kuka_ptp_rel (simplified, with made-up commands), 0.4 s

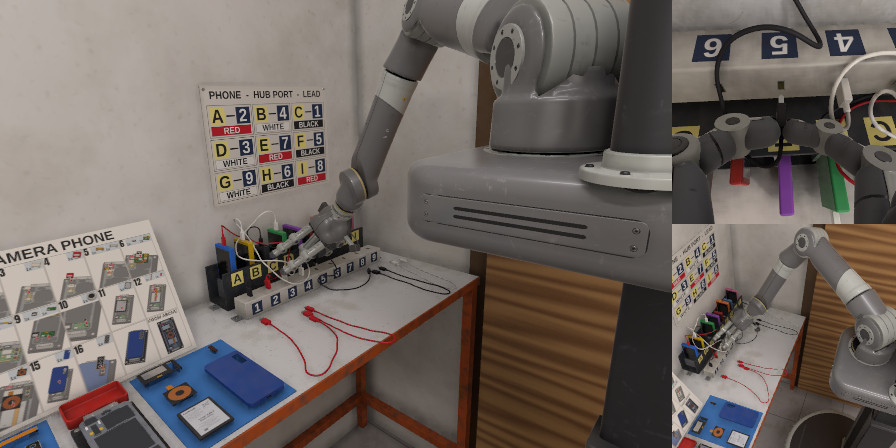R joints 39 67 19 96 -19 -14 -94, 716 -201 865, 60 4 -80, 5 100 8, 1, tips 0 -15 157, 30 126 156, 0 9 159, -30 123 158. Torso joints 926. Base. Camera -108 535 1267, 68 -68 -27, -72 -70 -4

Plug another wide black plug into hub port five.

GRIP(0.0)
